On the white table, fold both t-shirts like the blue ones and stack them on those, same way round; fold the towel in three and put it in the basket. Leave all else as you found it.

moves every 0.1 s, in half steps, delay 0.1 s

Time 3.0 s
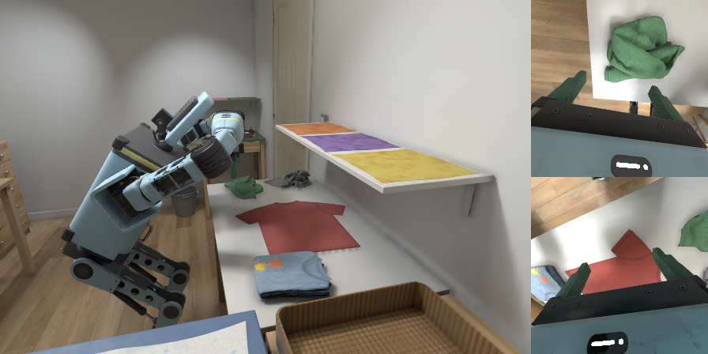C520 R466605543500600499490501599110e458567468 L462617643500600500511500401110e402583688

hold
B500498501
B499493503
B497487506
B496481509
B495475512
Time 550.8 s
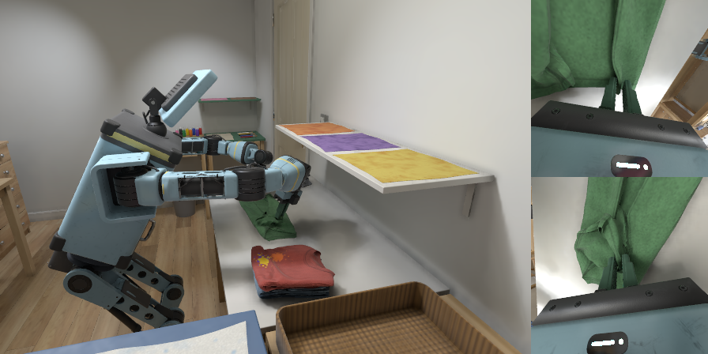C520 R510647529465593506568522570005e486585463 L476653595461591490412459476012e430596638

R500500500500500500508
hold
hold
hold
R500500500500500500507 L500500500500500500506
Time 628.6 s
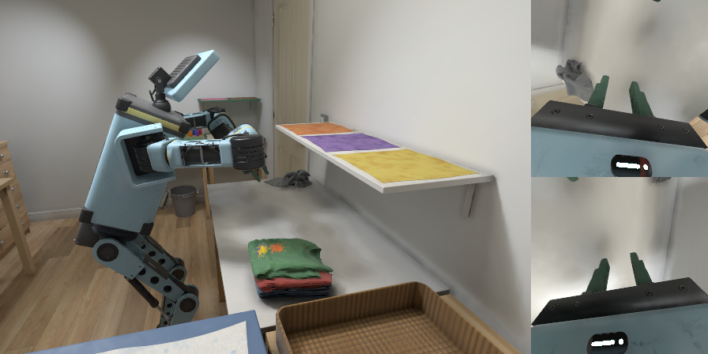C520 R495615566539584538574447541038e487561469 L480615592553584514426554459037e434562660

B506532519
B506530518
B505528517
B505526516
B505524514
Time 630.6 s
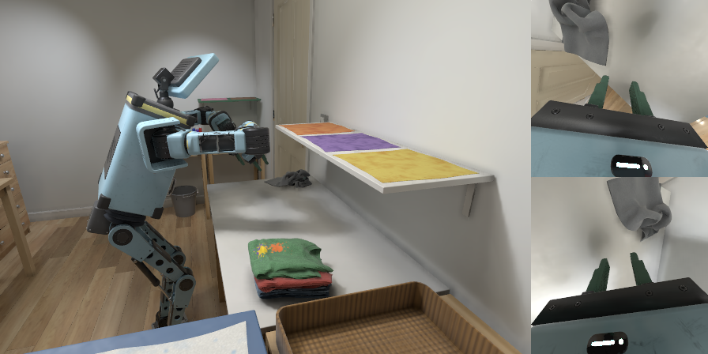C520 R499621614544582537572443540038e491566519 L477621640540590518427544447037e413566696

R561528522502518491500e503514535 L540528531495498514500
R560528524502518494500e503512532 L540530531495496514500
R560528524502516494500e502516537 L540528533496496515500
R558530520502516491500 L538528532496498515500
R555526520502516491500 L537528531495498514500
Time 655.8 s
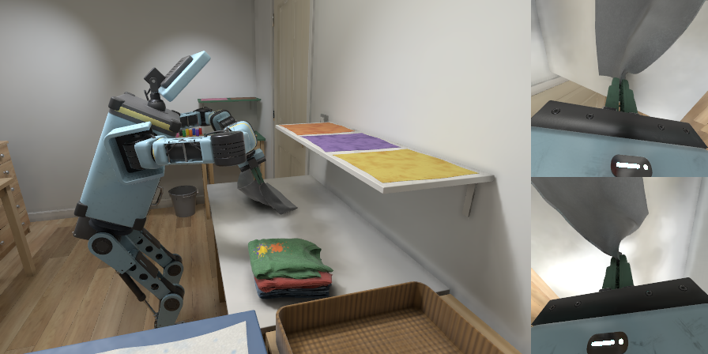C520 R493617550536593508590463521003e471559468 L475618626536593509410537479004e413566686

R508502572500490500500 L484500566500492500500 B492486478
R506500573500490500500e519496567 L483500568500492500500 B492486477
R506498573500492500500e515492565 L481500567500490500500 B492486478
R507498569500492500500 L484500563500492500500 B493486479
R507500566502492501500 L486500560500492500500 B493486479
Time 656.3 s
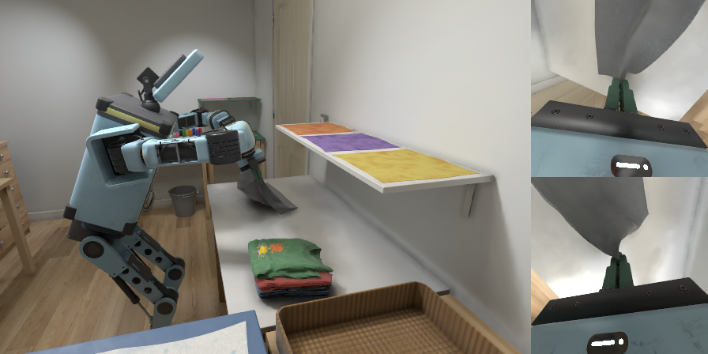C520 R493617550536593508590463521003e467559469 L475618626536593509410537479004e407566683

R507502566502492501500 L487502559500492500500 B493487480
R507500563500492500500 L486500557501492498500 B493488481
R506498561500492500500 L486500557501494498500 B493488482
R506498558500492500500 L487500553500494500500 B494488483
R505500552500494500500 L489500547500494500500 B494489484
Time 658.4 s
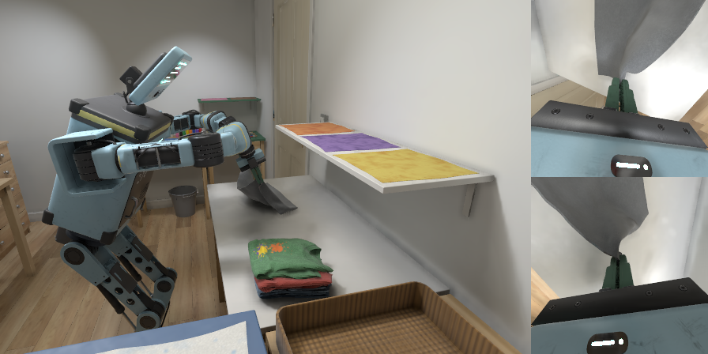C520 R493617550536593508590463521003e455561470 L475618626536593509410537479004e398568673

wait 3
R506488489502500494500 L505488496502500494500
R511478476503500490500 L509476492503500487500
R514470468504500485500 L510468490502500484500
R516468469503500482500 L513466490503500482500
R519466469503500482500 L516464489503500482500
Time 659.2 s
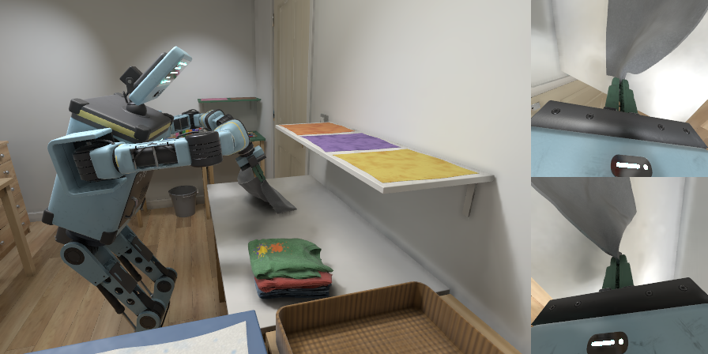C520 R496611544546588511586453520003e454558463 L477612624546588511414548480004e398568673

R522464469503500482500 L519462489505500481500
R524460468505500481500 L521460489506500479500
R523460470504500478500 L520458488506500479500
R525458471504500478500 L521456486504500478500
R526458472504500478500 L524456488504500478500
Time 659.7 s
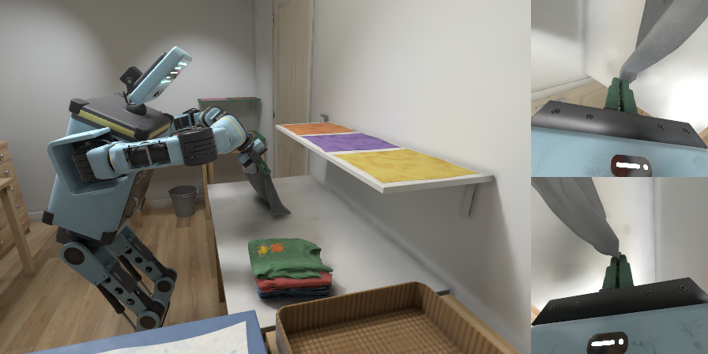C520 R503600536562578514576437518003e452554452 L483601621562577515425564482004e400566672

R527458475506500476500 L526456490504500478500
R528456476506500476500 L526456490504500478500
R530456478504500478500 L527456488506500476500e512486494
R529458479506500479500 L527456488507500478500e516488492
R528458481506500479500 L526458490506500479500
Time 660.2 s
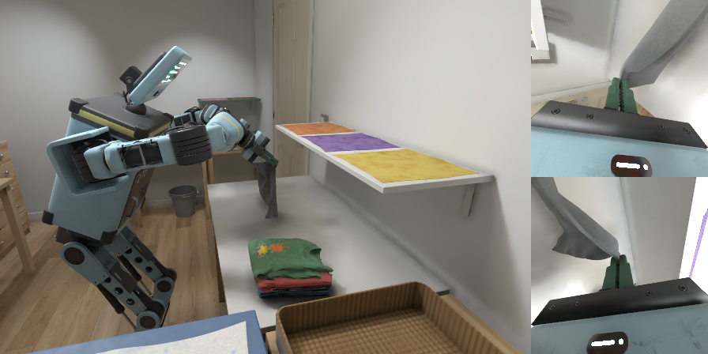C520 R511588529576562518561422514003e449551445 L490588618576562518440579486004e404564671

R528462484505500481500 L526464490505500481500
R527460488505500481500 L525462491503500482500
R523468490503500482500 L522470492502500484500
R513482493 L514482495
R505494496 L506494499501500496500
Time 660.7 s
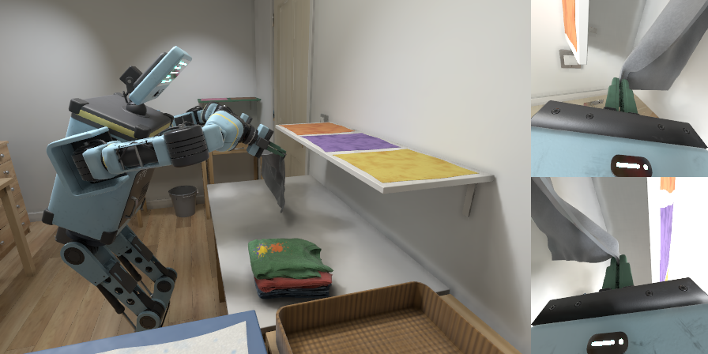C520 R517580526584550520549413511003e448551441 L496580615584550520451586488004e408563669

hold
hold
hold
hold
hold
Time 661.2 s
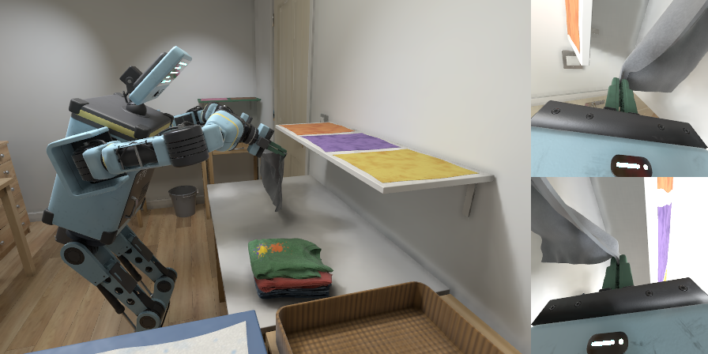C520 R517580526584550520549413511003e448551441 L496580615584550520452587488004e408563669

hold
hold
hold
hold
hold
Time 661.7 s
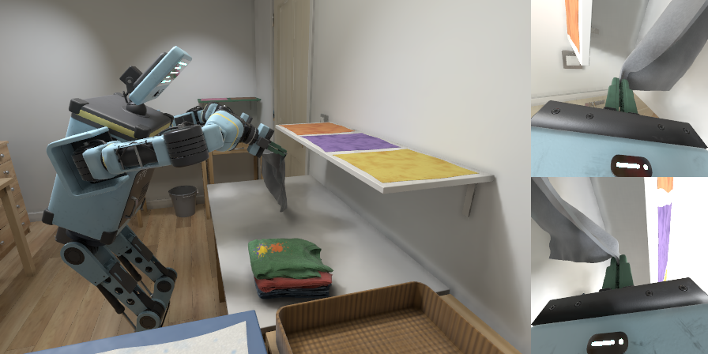C520 R517580526584550520549413511003e448551441 L496580615584550520452587488004e408563669

hold
hold
hold
hold
hold
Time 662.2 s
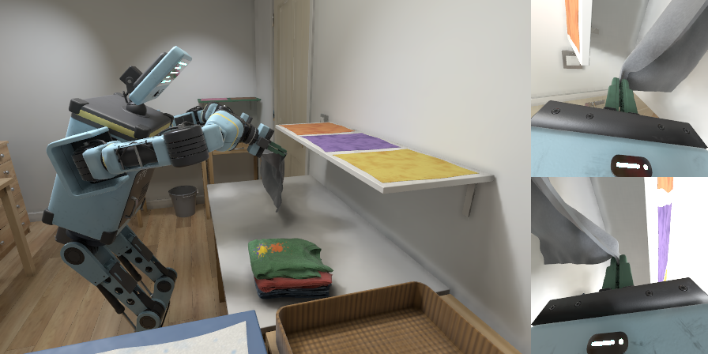C520 R517580526584550520549413511003e448551441 L496580615584550520452587488004e408563669

hold
hold
hold
hold
hold
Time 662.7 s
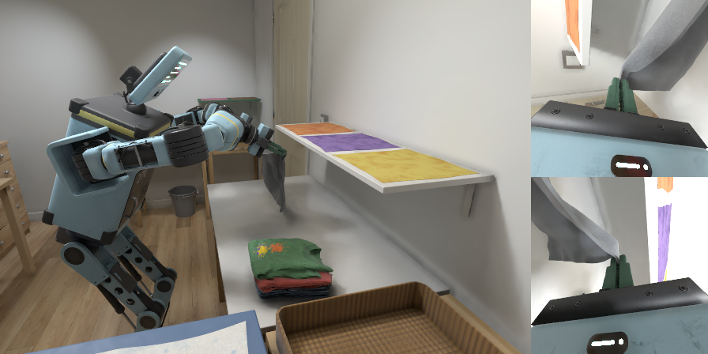C520 R517580526584550520549413511003e448551441 L496580615584550520452587488004e408563669

hold
hold
hold
hold
hold
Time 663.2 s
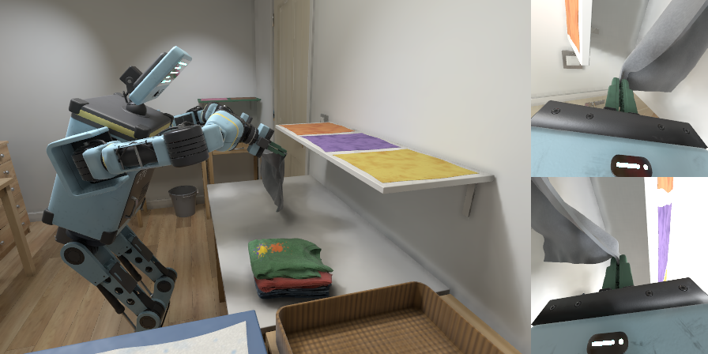C520 R517580526584550520549413511003e448551441 L496580615584550520452587488004e408563669

hold
hold
hold
hold
hold
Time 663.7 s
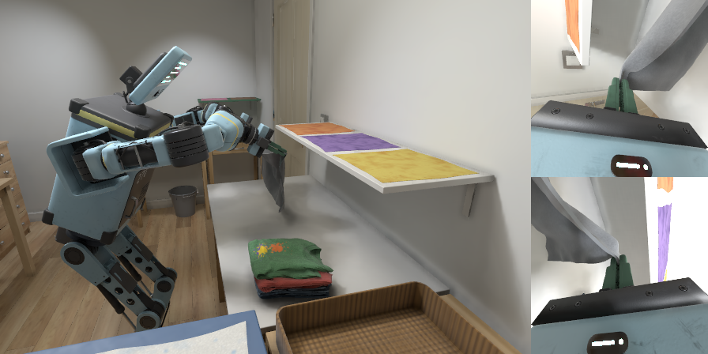C520 R517580526584550520549413511003e448551441 L496580615584550520452587488004e408563669

hold
hold
hold
hold
hold
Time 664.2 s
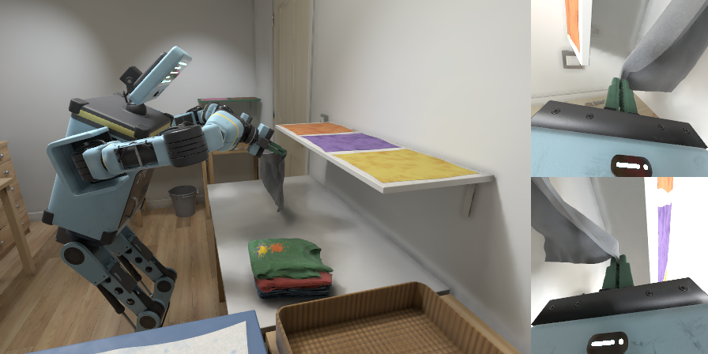C520 R517580526584550520549413511003e448551441 L496580615584550520452587488004e408563669

hold
hold
hold
hold
hold
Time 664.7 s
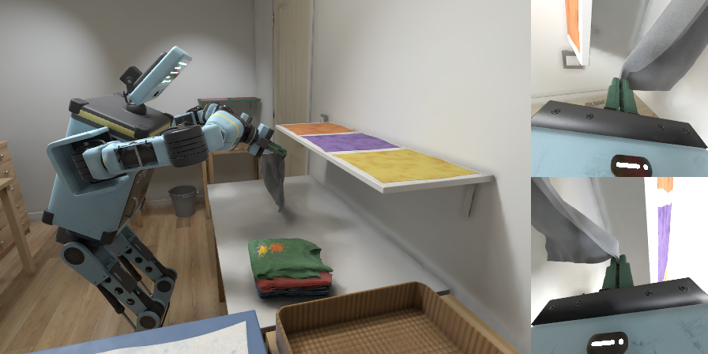C520 R517580526584550520549413511003e448551441 L496580615584550520452587488004e408563669

hold
hold
hold
hold
hold
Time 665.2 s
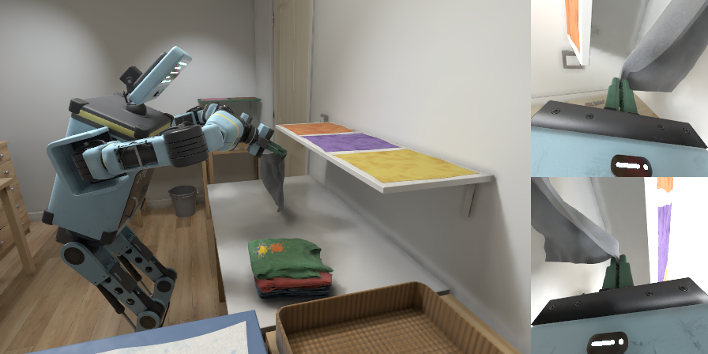C520 R517580526584550520549413511003e448551441 L496580615584550520452587488004e408563669

hold
hold
hold
hold
hold
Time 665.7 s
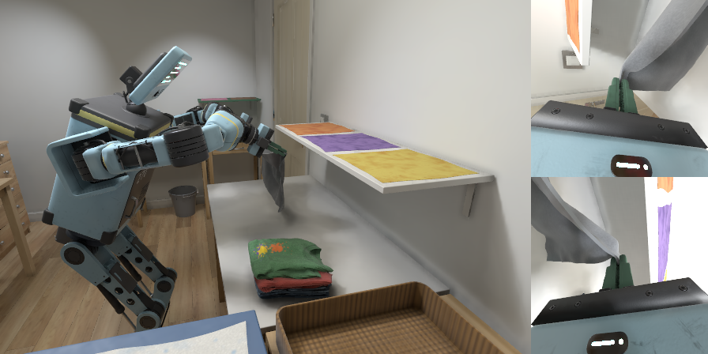C520 R517580526584550520549413511003e448551441 L496580615584550520452587488004e408563669

hold
hold
hold
hold
hold
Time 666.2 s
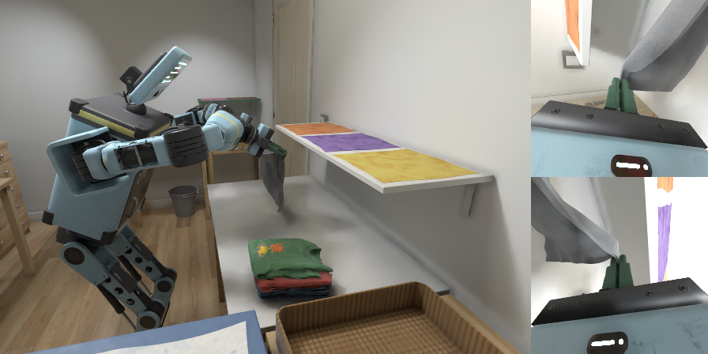C520 R517580526584550520549413511003e448551441 L496580615584550520452587488004e408563669

hold
hold
hold
hold
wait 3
R511510499500500500500 L509508507500500503500
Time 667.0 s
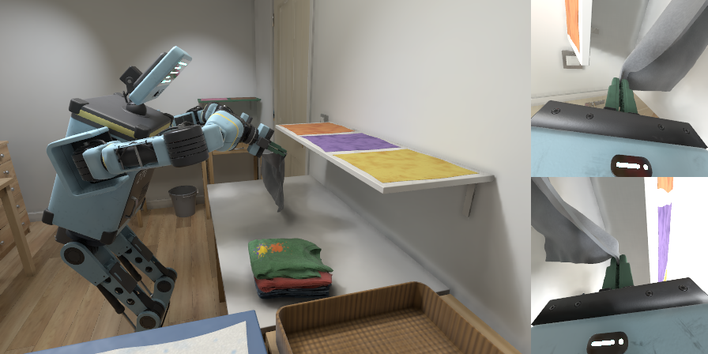C520 R517580526584550520549413511003e448551441 L496580615584550520452587488004e408563669

R521520499500500503500 L517518513
R526524500499498504500 L522526514499500504500
R523524500499500504500e504504508 L519526515499500504500
R518526499499500504500 L514526511499502504500
R514528498 L510528510499500504500e501504498
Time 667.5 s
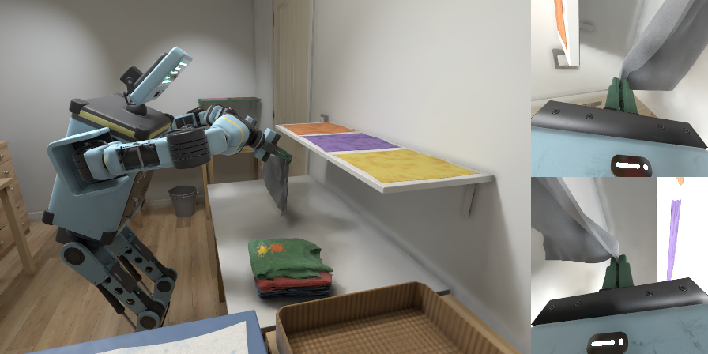C520 R523586526582554519552416512003e449554443 L501586619582554519448584488004e408566669

R510528497500500503500 L508528506499500504500
R505532496499500504500 L505530504498500506500
R498536496498500506500 L497534500498500509500
R492536497 L491534498497500510500
R486536495500500503500 L487538497497500513500
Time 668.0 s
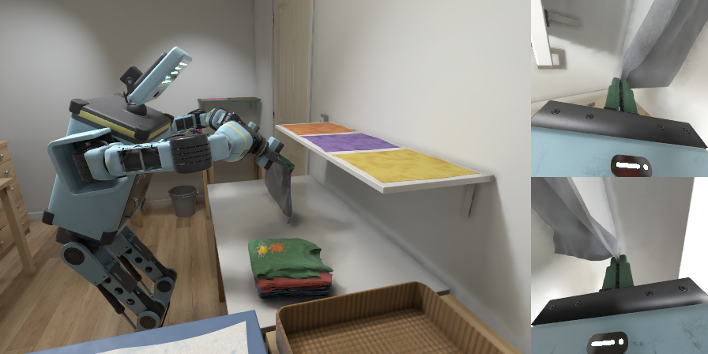C520 R523595525580557519555418513003e450558443 L501595620578560519442580486004e408567669

R484538495499500504500 L484538498497500513500
R481534495498500506500 L480534497497500513500
R478532496498500509500 L475532496497500513500
R472532494498500509500 L472530494497500513500
R471530492498500509500 L469530494497500513500
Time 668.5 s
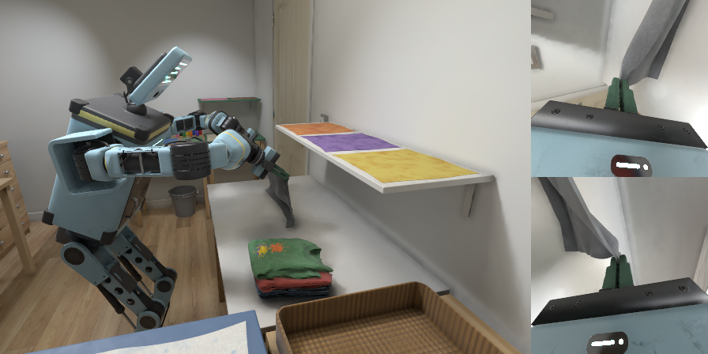C520 R517605524576562518560421514003e450561441 L495605618570569517433572484004e407569669

R466528491498500509500 L466528494497500513500e492496504
R463528492497500510500 L463528492496500515500
R463528492497500510500 L465528490496500515500
R465530490497500510500e496500489 L463530492496500515500
R466530491498500509500 L463528492497500513500
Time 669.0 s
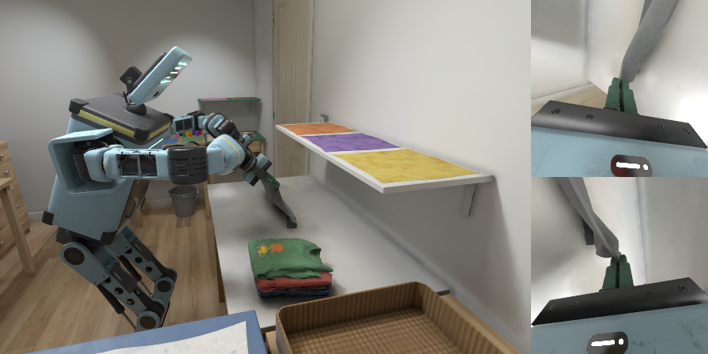C520 R508613521571569517567427516003e449563438 L485613616561578514424563482004e405569670

R466528494 L466528491497500513500
R465530493499500504500 L466530491496500515500
R466528491499500504500 L466528491496500515500
R468528493499500504500 L466528491497500513500
R468530493499500504500 L466528494497500513500
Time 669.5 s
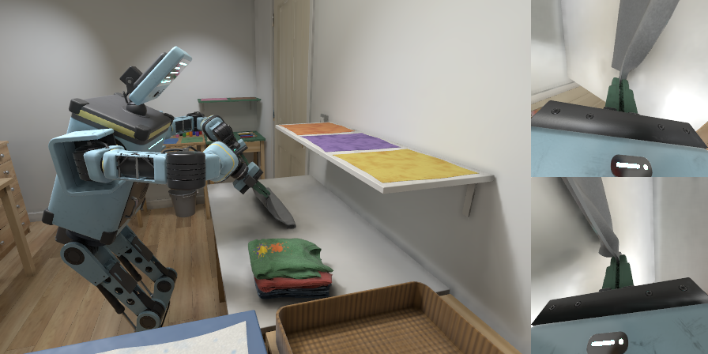C520 R498620519568571517569430516003e448566435 L476620614551585512417553481004e404571671

R468528493498500503500 L466528494497500513500
R466528491498500503500 L466528491497500513500
R466530491499500504500 L466528491497500513500
R467528490499500504500 L468526493497500513500
R468528493499500504500e498506496 L468526493497500513500
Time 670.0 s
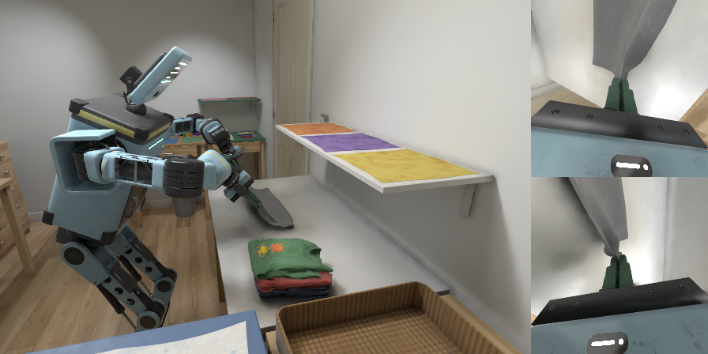C520 R489628517566573516571432517003e447571433 L467628612541591510411542480004e402573671

R468528493 L468528493496500515500
R469526494 L468528493497500513500
R468528493499500502500 L468526493496500512500
R468528493 L468524493496500512500e496498502
R469526494 L469524494499500512500
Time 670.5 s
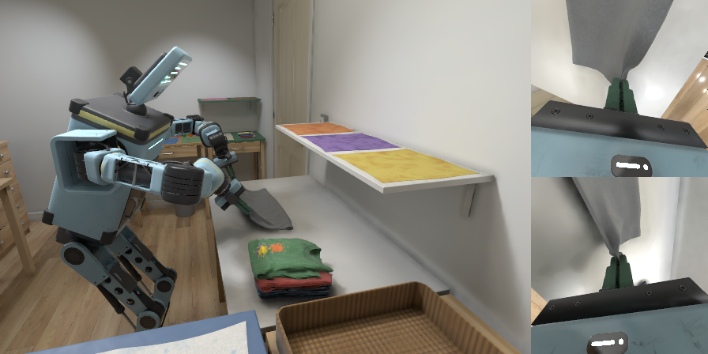C520 R480636515565574516572433517003e446575431 L458636610530595507407530478004e401574672

R471526492 L471524492499500512500
R471526492 L471526492496500512500
R472526494 L472524494497500510500
R475524493 L472524494499500512500
R475524493 L472524494499500512500
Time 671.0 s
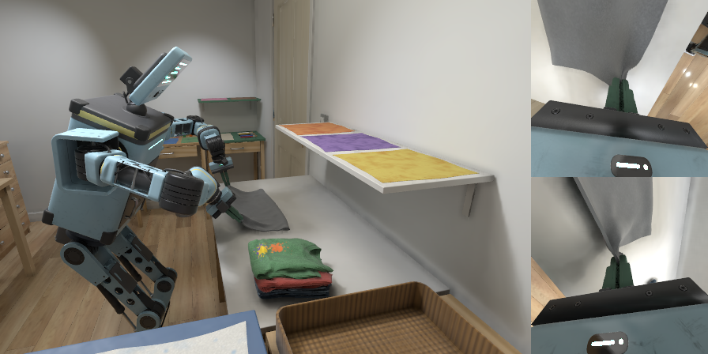C520 R473643513565574515572433517003e445580430 L450642608520598505405520478004e401576672

R474524495 L476524494497500510500
R476524494 L476524494497500510500
R478522496e497512500 L478526496498500509500
R478522496e497510500 L481526495498500506500
R478520496 L482526497498500506500
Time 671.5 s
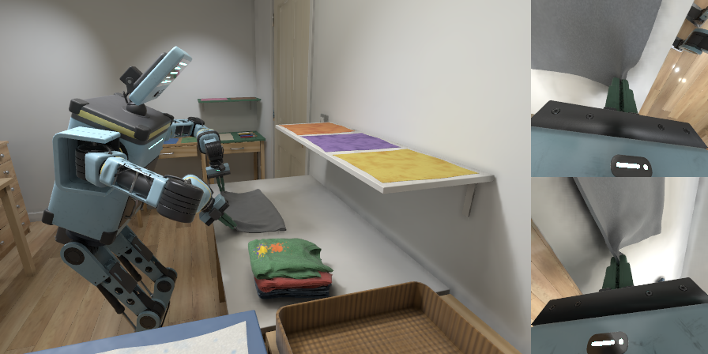C520 R466649511565574516572433517003e443585430 L444649606512599503403512477004e401578671

R481520495 L482524497498500506500
R484518495 L485522496498500506500
R490510497 L491514498
hold
hold
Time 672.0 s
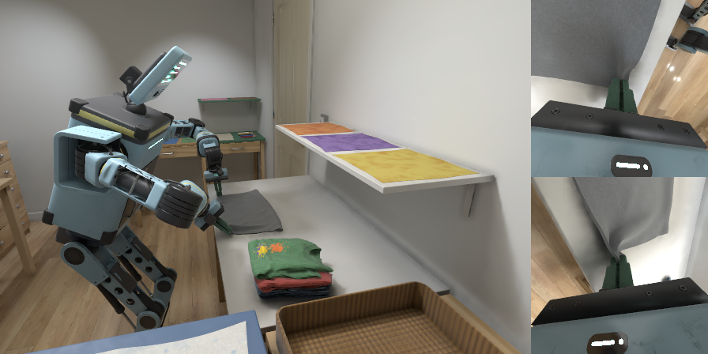C520 R463652510565574516572433517003e443588430 L441654606508600502403509477004e401580671

hold
R509488502 L509484502501500498500
R519474502 L518470503502500494500
R523466503 L521464506503500490500
R522466504 L521462506503500490500
R525464504 L522460504503500490500
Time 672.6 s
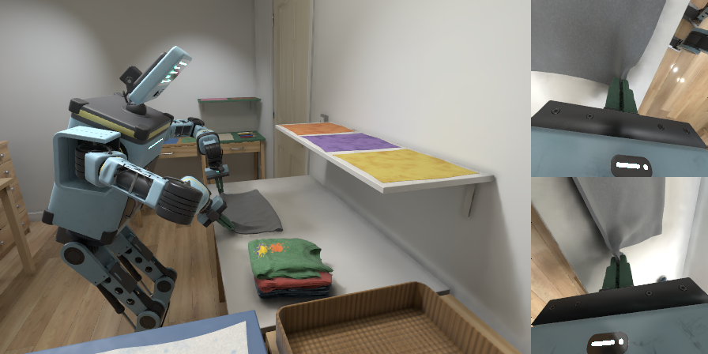C520 R467647511565574516572433517003e443583429 L444648607514599504404514477004e400577672

R526464502 L524460506503500490500
R528462504e506466502 L525460507503500490500
R526460505 L527458508504500488500
R526456505 L527456508503500487500
R529456505501502498500 L527454508503500487500
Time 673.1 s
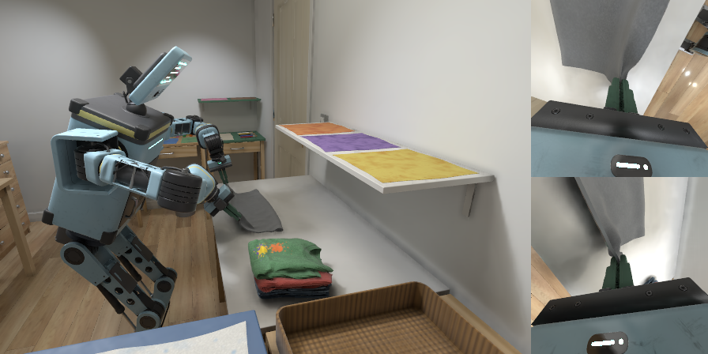C520 R474636512565574516572433517003e445575429 L451636609524597506406525478004e400574672

R530454503502502497500 L529454508504500485500
R529454505501500496500 L531454509504500485500e500482500
R531452506 L531454509504500485500e500482500
R531452506501500498500 L531454509504500485500e499484502
R532452504501500498500 L531454509504500485500
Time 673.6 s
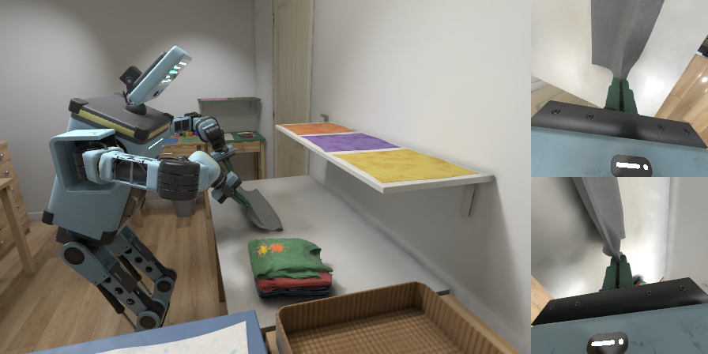C520 R482623514567572516570431516003e445567429 L459623611537593509410538479004e399570673

R532452504501500496500 L531452509504500485500
R532450504 L531452509504500485500
R532450504500500497500 L533452510504500485500
R534450506501500496500e501470506 L534450511503500482500
R534450506502500494500e499468504 L533450510503500482500
